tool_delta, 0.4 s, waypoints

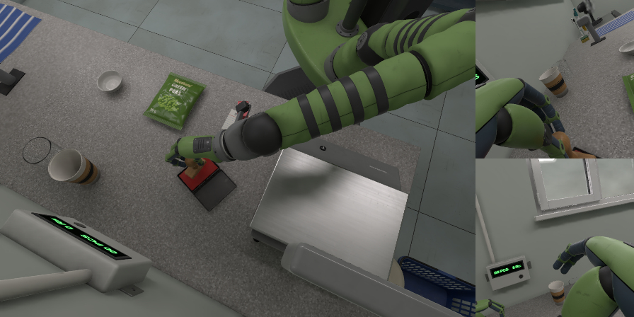R -178 350 599, 11 60 -79, -83 -39 -41, 118, tips 15 -28 141, 23 110 144, 6 110 144. L -145 600 208, -30 95 0, 95 30 1, 27, tips 15 -20 147, 23 -63 144, 5 -62 144. Camera 714, -5 94 33, 100 5 0

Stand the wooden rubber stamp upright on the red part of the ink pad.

R500500500 L500500503500501501486t502484501i499511497m500506498
